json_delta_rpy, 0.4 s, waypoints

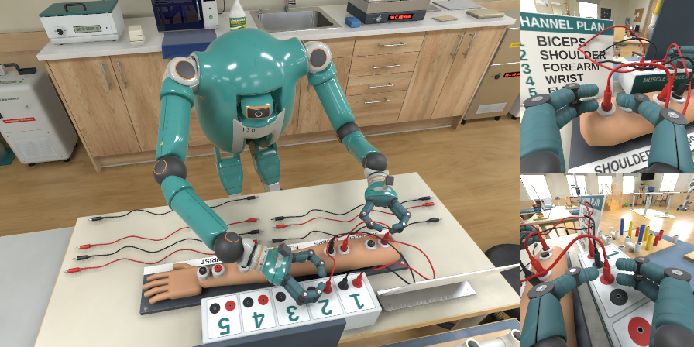R 753 -67 114, 57 79 -21, 81 -58 0, 21, tips 0 -20 129, 12 18 130, -12 19 130. L 679 162 106, 89 -42 -19, -42 -91 2, 22, tips 0 20 130, 12 -19 131, -12 -19 131. Base. Camera 1050 -325 780, -70 25 -67, 35 94 -1

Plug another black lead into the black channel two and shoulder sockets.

{"right": {"position": {"x": -39.7, "y": -45.1, "z": 71.4}, "rotation": {"roll": -4.4, "pitch": 1.5, "yaw": 0.4}, "thumb": {"thumb_x": 0.0, "thumb_y": 0.2, "thumb_z": -0.4}, "index": {"index_x": 0.0, "index_y": -0.1, "index_z": 0.1}, "middle": {"middle_x": 0.0, "middle_y": 0.4, "middle_z": 0.1}}, "left": {"position": {"x": -44.2, "y": -8.4, "z": 78.1}, "rotation": {"roll": 6.4, "pitch": 2.6, "yaw": -3.1}, "thumb": {"thumb_x": 0.0, "thumb_y": -0.1, "thumb_z": 0.0}, "index": {"index_x": 0.0, "index_y": -0.1, "index_z": -0.1}, "middle": {"middle_x": 0.0, "middle_y": -0.1, "middle_z": -0.1}}, "base": {"forward": 0.2, "left": 0.0, "turn_left": 0.0}}
